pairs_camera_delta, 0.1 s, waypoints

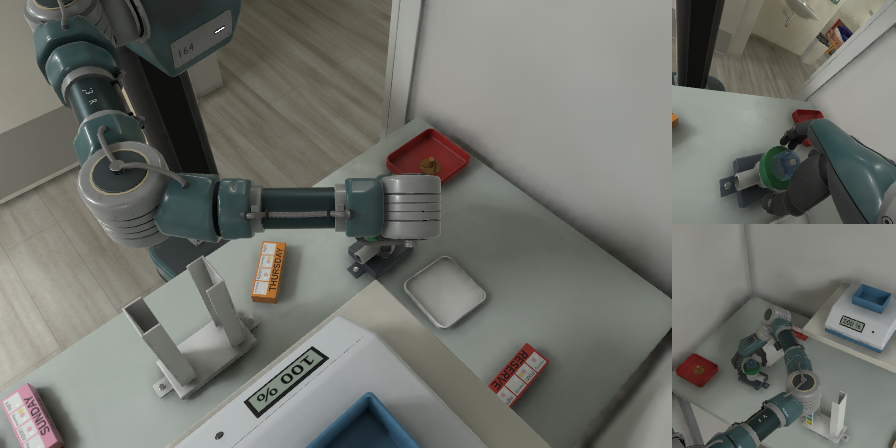R 75 4 804, 1 57 82, 3 -82 57, 71, tips 15 4 124, 23 89 126, 6 91 125, -10 40 66, -22 39 59. Camera 738, -1 -57 -82

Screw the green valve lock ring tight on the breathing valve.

position x=+0 y=+0 z=+0 rotation rx=+0.0 ry=+3.1 rz=+4.6 grip=-32 thumb thumb_x=+0 thumb_y=+15 thumb_z=+0 index index_x=+0 index_y=-15 index_z=-1 middle middle_x=+0 middle_y=-16 middle_z=+0 ring ring_x=+0 ring_y=+0 ring_z=-1 little little_x=+0 little_y=+0 little_z=+0
